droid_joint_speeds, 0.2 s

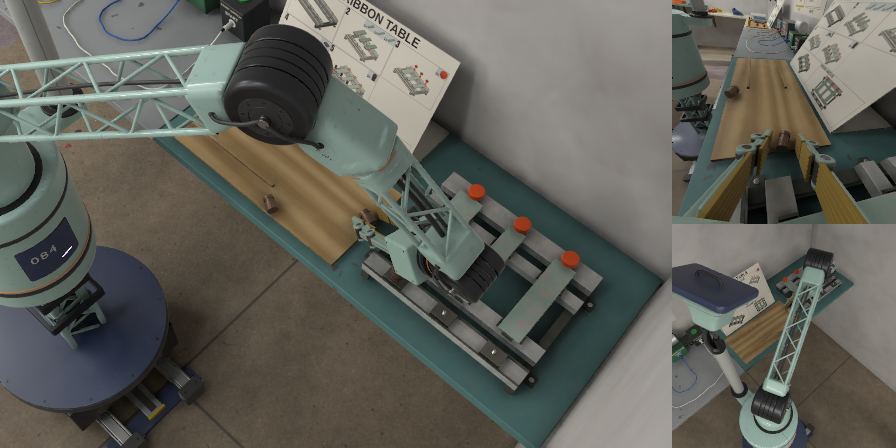R joints -26 60 82 32 81 25, 601 477 36, -73 22 -64, 28 96 1, 47. Torso joints 165. Base. Camera 1019 -207 1349, -31 41 -86, 75 66 5

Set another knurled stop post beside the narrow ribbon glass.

[-0.01, -0.01, 0.01, -0.02, -0.02, 0.03, 0.94, 0.000, 0.000, 0.000, 0.00]
